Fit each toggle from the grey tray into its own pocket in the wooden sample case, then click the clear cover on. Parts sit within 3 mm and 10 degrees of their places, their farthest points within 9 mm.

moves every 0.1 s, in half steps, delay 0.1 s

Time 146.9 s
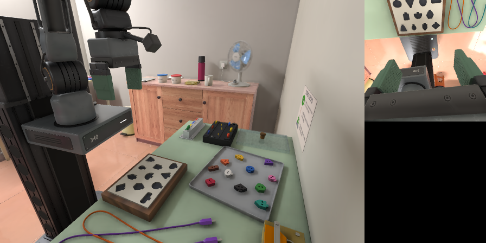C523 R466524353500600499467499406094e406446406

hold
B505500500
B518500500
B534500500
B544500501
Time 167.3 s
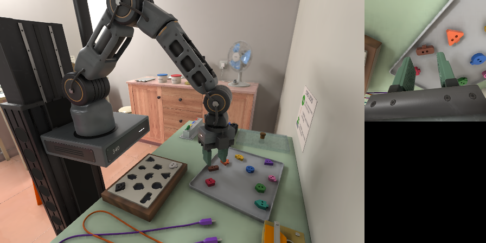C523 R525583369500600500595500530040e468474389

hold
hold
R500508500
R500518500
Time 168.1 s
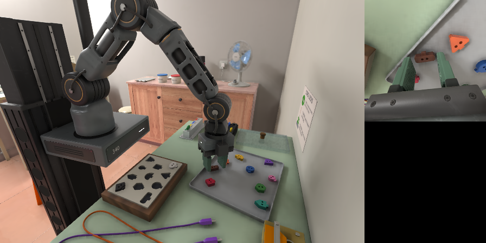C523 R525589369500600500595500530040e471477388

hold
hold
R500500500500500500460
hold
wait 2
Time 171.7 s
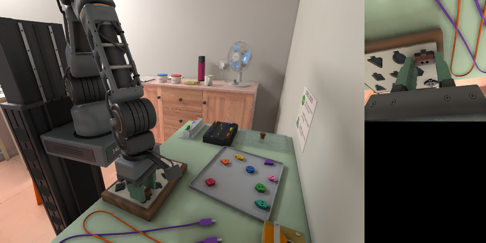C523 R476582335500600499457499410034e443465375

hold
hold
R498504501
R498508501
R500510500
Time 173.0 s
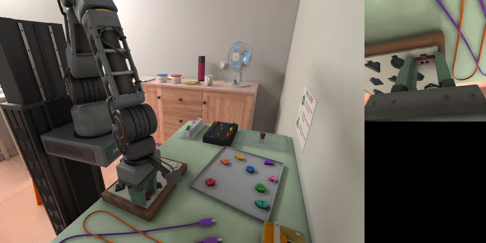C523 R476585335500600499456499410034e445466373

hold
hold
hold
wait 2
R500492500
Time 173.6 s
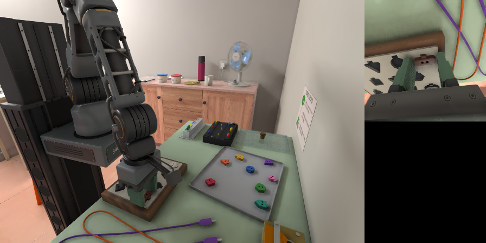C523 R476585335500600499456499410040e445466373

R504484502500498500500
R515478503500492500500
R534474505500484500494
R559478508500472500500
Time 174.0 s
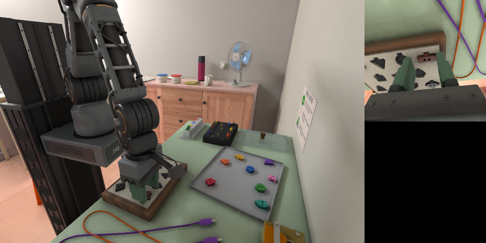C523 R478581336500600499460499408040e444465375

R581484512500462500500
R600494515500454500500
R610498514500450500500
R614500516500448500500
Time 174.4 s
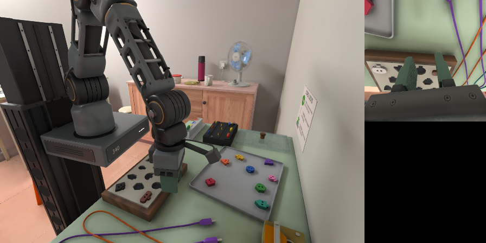C523 R496579338500600499488499401034e450467377

R614500516502446499500
R614500516502446499500
R614500516500446497500
R615500518499446498500
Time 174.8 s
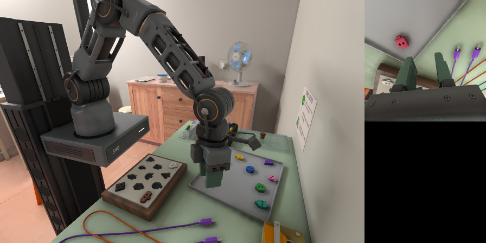C523 R521578342500600500527500404034e463475377

R612500517500448500500
R608506516500450500500
R598510513502454499500
R577516510500464497500
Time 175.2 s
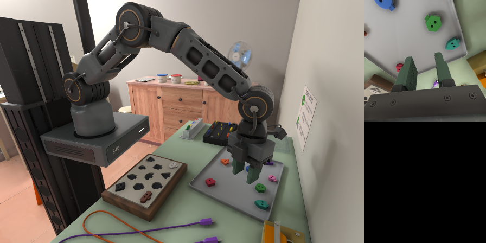C523 R544579346500600499561500421034e475488378

R553522507500474497500
R529522504499486498500
R513518500500494500500
hold
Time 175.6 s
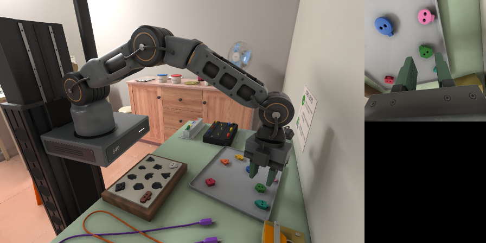C523 R554583347500600499573499432034e482499379

R499504498
hold
R500500500
hold
R500508500
R500518500
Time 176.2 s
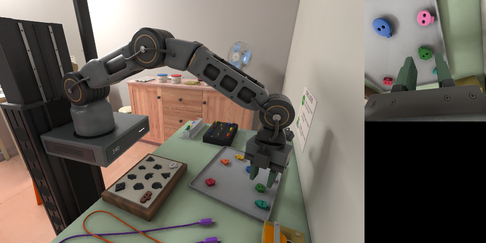C523 R554584347500600500574500432034e483501379

R500526500
R500528500
R500524500
R500516500
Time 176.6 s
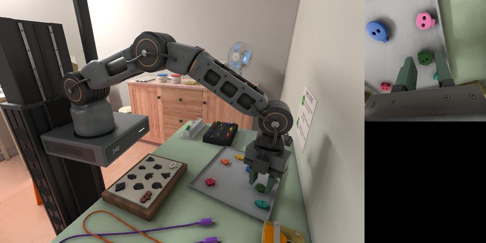C523 R554589347500600500574500432034e484503378

hold
R500502500
R500500500499500498466
hold
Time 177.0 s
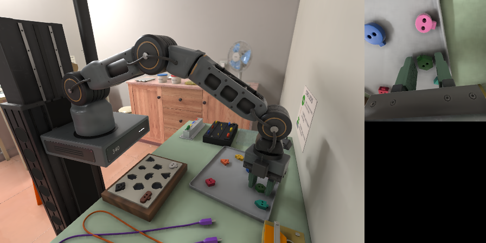C523 R554591347500600500574500432034e484504378

R500500500500500500500
hold
hold
hold
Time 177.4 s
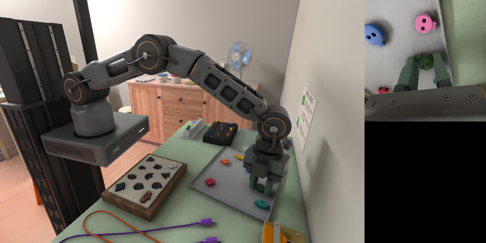C523 R554591347501600499574499432025e484504378

hold
hold
R497490500500502500500
R492480499500504500500
R477466498500514500500
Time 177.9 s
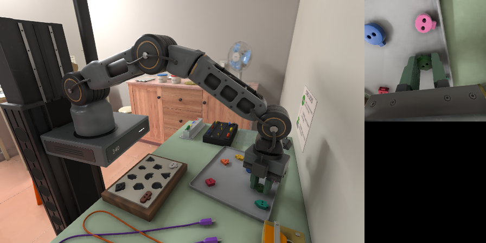C523 R554590347501600499573499432024e484504378

R457458499500526500500
R431456499500542500500
R409464498501554502500
R395478497501564502500
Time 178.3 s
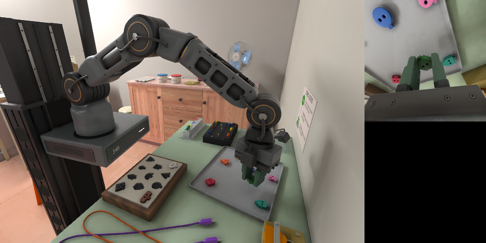C523 R545582347501600499559499419024e478491379

R387490497501570502500
R384498496500570500500
R384500496500570500500
R384500496501572502500
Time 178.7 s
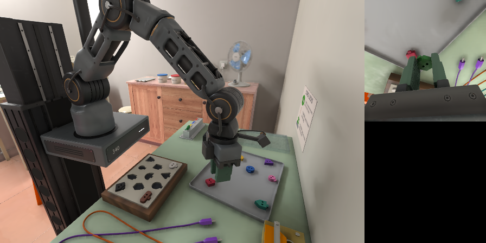C523 R522579346501600499514499401024e465476379

R385500498501572502500
R385500498500570503500
R385500498500570503500
R388500495500568500500
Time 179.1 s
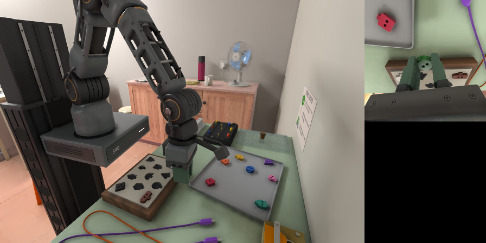C523 R498580346501600499463500407024e452467380

R394500496500564500500
R412502499501554502500
R433504499501542502500
R461510497498524501500
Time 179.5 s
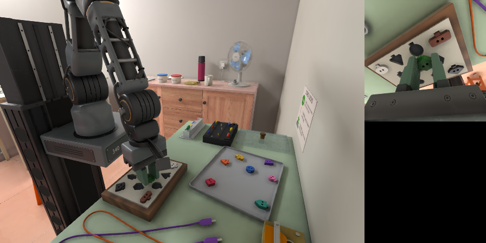C523 R475580345501600500425500434024e441461381

R480514498498512501500
R494514500
R499512498
hold
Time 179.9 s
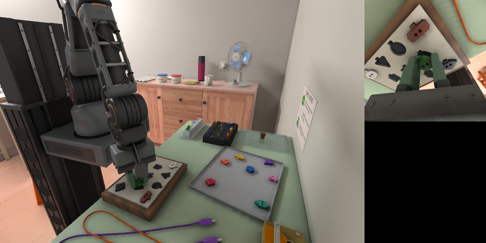C523 R470582345500600499417500444024e440461380

hold
hold
R501504502
R501508502
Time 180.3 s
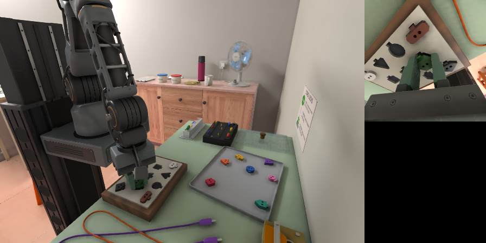C523 R470583345500600499417500444024e441462379

R500510500
R500510500
R500508500
R500504500
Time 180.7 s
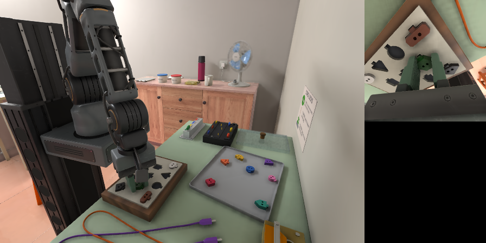C523 R470585345500600499418500443024e442463378

R500502500
hold
hold
R500500500500500500510
R500500500500500500506
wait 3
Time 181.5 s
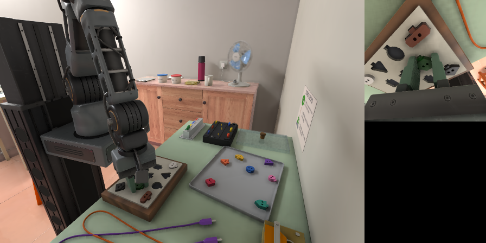C523 R470586345500600499418500443027e442463378

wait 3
R503492500
R508484503
R527476514
R548472525500500500503
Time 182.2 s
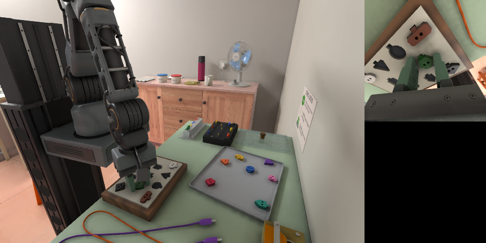C523 R471584345500600499417500444030e441462379

R576476537
R594482546500498500500
R601492551
R604498551
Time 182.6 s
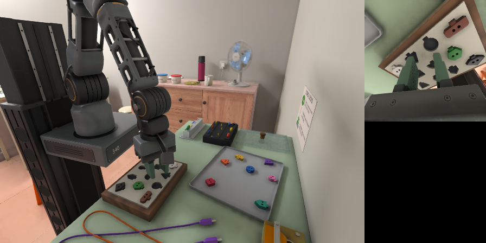C523 R485579352500600499418499443030e445462385

R604502551502498499500
R604502551
R604500551502498499500
R604500551
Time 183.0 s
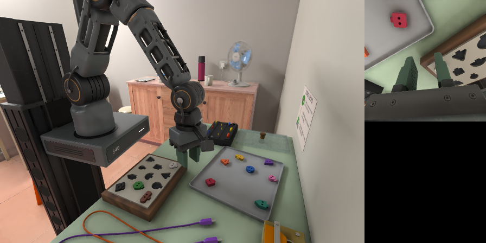C523 R507579363500600499418500442033e456466388

R604502551500498500500
R605502549
R605506549502498499500
R601510548
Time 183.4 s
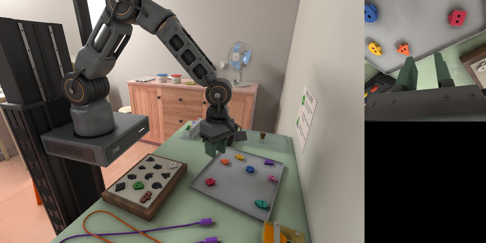C523 R529578374500600499419499441033e468473393

R589518543
R572524536
R545524522500498500500
R521518509
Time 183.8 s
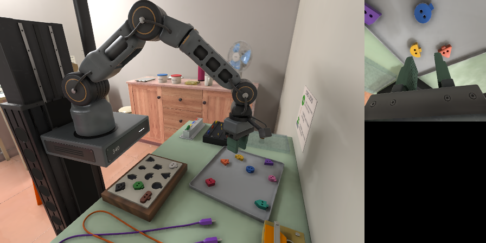C523 R548582384500600500419500441033e479485396

R506510500
hold
hold
hold
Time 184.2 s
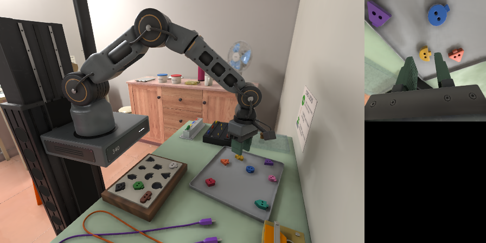C523 R551584385500600499420500440033e481488397

R500510500
R500520500
R500526500
R500526500
R500522500
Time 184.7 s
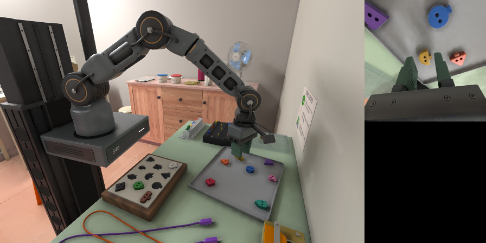C523 R551588385500600500420500440033e482490397

R500514500
R500508500
hold
hold
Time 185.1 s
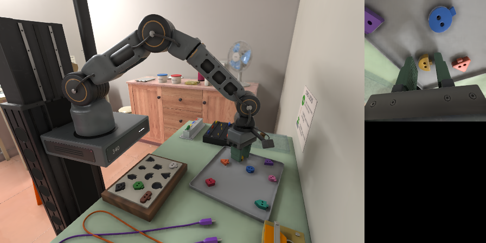C523 R551591385500600500420500440033e483491396

R500498500502500499467
hold
R499500498
hold
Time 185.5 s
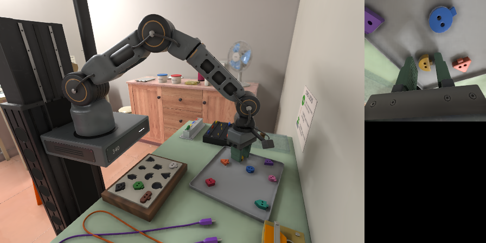C523 R551591385501600500420501440033e483491396

hold
hold
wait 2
R499490498
R493480498498496501500
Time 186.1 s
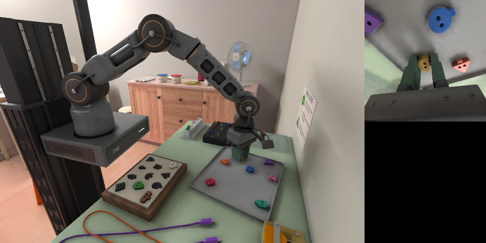C523 R551591385501600500420501440022e483491396

R479466491500484500500
R464458486500470500500
R440458475500452500500
R419464469500438500500
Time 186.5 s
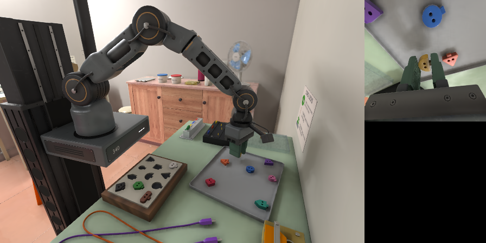C523 R547585383501600500427501431022e479485396

R405478463500428500500
R399490462498422501500
R397498462498418501500
R395500460500418503500
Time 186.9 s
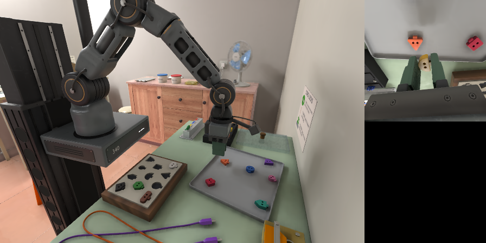C523 R528580376501600500470500405022e467473393

R396500458500418503500
R397500459498418501500
R395500460500418500500
R398500461500420500500
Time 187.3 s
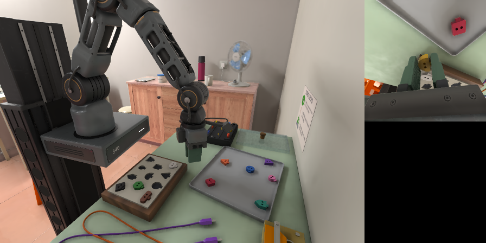C523 R506580367501600499530499404022e456465390

R401500461498422501500
R405500463498424501500
R422502470498436501500
R440504475500452503500
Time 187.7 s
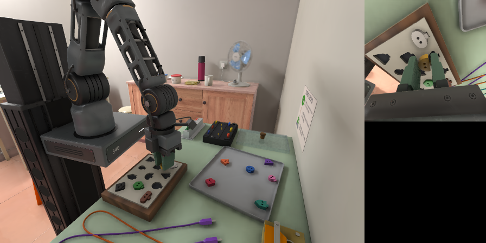C523 R484580359501600499577499436022e445461387

R466510485500472503500
R484514493500486500500
R495516497
R499512498
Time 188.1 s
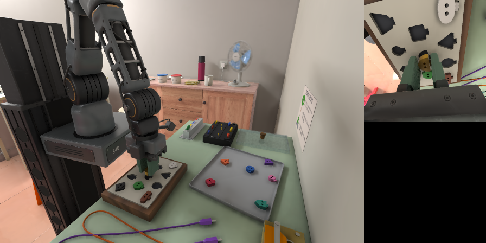C523 R476582355500600499590499456022e442460385

hold
hold
R500500500
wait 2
R500504500
